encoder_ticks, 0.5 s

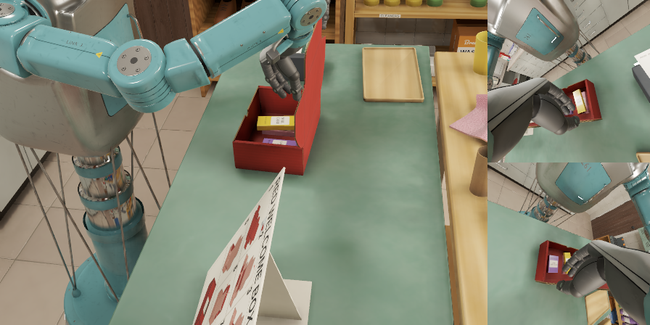R joints 88 17 -63 59 99 -102 -102, 544 -105 1090, 28 4 -96, -77 61 -20, 21, tips 15 29 125, 21 65 125, 4 65 125. L joints 96 25 -79 55 111 -103 -117, 549 185 1089, 26 -4 -96, 83 52 20, 14, tips 16 -33 123, 21 -61 124, 4 -63 125. Torso joints 350. Base. Camera 752 -1055 1690, -25 75 -62, 96 26 -7
3052,2245,1334,2722,3173,882,888,21,15,29,125,21,65,125,4,65,125,3139,2335,1153,2675,3308,871,714,14,16,-33,123,21,-61,124,4,-63,125,350,0,0,2048

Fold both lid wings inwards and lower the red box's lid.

3039,2239,1327,2702,3161,896,865,21,15,28,124,21,65,125,4,65,125,3136,2324,1118,2650,3319,895,688,21,16,-29,124,21,-65,125,4,-64,125,350,0,0,2048
